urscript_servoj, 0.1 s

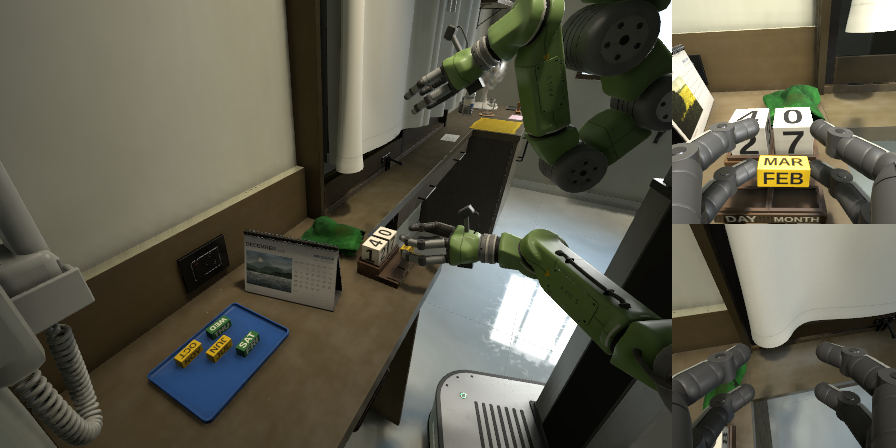R joints -8 -53 79 130 96 139 -128, 379 -279 358, 68 -39 -62, -50 -86 0, 50, tips 19 -33 146, 18 33 146, -18 33 146, -18 -33 147. L joints -74 -42 38 91 85 64 -27, 372 -91 87, 92 -32 -21, -34 -94 -7, 39, tips 18 28 147, 18 -27 147, -18 -28 146, -18 28 147. Torso joints 650. Camera 413 555 505, 17 -84 -51, -98 -20 0
servoj([-0.1359, -0.9266, 1.3856, 2.2637, 1.6839, 2.4206, -2.2284]) # right
rq_move(153) # right
set_thumb([0.019, -0.033, 0.146]) # right
set_index([0.018, 0.033, 0.146]) # right
set_middle([-0.018, 0.033, 0.146]) # right
set_ring([-0.018, -0.033, 0.147]) # right
servoj([-1.2906, -0.7334, 0.6699, 1.5830, 1.4867, 1.1209, -0.4632]) # left
rq_move(176) # left
set_thumb([0.018, 0.028, 0.147]) # left
set_index([0.018, -0.027, 0.147]) # left
set_middle([-0.018, -0.028, 0.146]) # left
set_ring([-0.018, 0.028, 0.147]) # left
set_torso([0.650])

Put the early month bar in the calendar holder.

servoj([-0.1368, -0.9265, 1.3847, 2.2646, 1.6836, 2.4202, -2.2278]) # right
set_thumb([0.019, -0.034, 0.147]) # right
set_index([0.018, 0.033, 0.147]) # right
servoj([-1.2959, -0.7062, 0.6300, 1.5473, 1.4429, 1.0770, -0.3969]) # left
rq_move(175) # left
set_index([0.018, -0.028, 0.147]) # left
set_middle([-0.018, -0.023, 0.145]) # left
set_ring([-0.018, 0.022, 0.146]) # left
